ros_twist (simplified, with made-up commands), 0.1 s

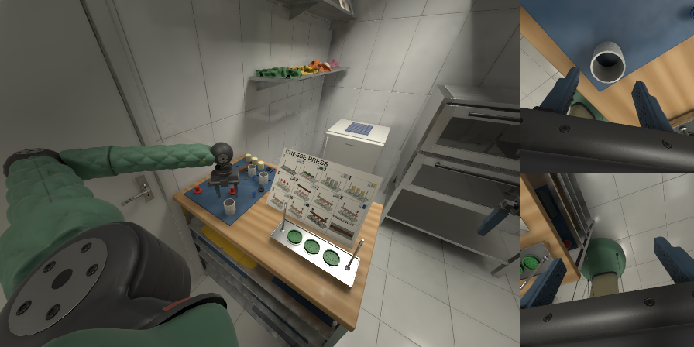R 670 -213 1200, 0 0 -100, 0 -100 0, 110. L 467 569 1018, 0 0 -100, 72 -69 0, 66. Base. Head 42 34. Camera 126 62 1542, 61 55 -57, 67 -74 0

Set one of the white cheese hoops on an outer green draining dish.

right_twist: {linear: {x: 0.000, y: 0.000, z: 0.000}, angular: {x: 0.00, y: 0.00, z: 0.00}}
right_gripper: {position: 0.110}
left_twist: {linear: {x: 0.004, y: 0.004, z: -0.078}, angular: {x: 0.00, y: 0.00, z: 0.00}}
left_gripper: {position: 0.066}
cmd_vel: {linear: {x: 0.000, y: 0.000}, angular: {z: 0.00}}
head: {pan: 0.00, tilt: 0.00}
